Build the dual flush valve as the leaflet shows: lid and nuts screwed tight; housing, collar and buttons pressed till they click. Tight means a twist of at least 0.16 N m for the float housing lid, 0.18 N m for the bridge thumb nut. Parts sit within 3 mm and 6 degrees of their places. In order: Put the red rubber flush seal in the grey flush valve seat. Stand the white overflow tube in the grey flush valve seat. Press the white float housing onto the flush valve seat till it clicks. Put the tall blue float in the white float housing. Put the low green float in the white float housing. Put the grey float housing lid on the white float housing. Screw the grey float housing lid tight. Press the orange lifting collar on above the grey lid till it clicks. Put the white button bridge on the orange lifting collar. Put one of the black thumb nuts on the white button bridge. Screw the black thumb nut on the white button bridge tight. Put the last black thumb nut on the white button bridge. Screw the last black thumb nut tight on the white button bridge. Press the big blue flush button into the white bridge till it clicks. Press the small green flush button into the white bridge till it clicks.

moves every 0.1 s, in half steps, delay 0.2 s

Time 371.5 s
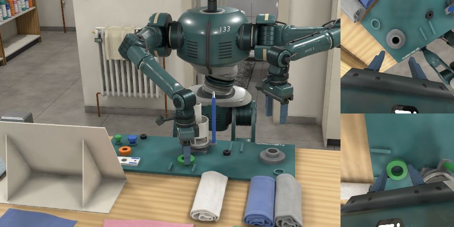C523 R508712641501600499491501600057e463628695 L582683647500600501456499590065e645621688

R500452500
R500454500
R500464500
R500480500
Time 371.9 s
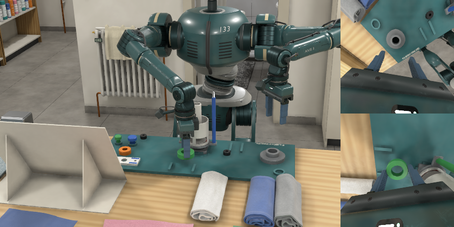C523 R508705641501600499491501600057e462624696 L582683647500600501456499590065e645621688

hold
R500500500
hold
R500496500
R500482500
